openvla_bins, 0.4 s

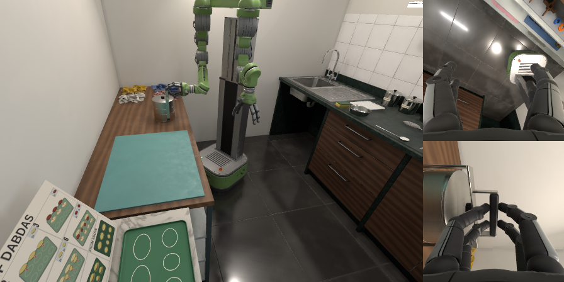R -306 -363 1446, -98 7 -17, 4 -81 -58, 12, tips 19 -13 147, 18 16 150, -18 14 149, -18 -15 148. L 197 -139 1180, -3 84 54, -71 -40 58, 126, tips 18 74 147, 18 -74 147, -18 -74 147, -18 74 147. Base. Camera 708, 3 -84 -54

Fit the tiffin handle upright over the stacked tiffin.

110 130 125 128 128 128 0 128 128 128 128 128 128 128 128 128 128 128 128 128 128 128 128 128 128 255 128 128 128 128 128 128 128 128 128 128 128 128 128 128 128
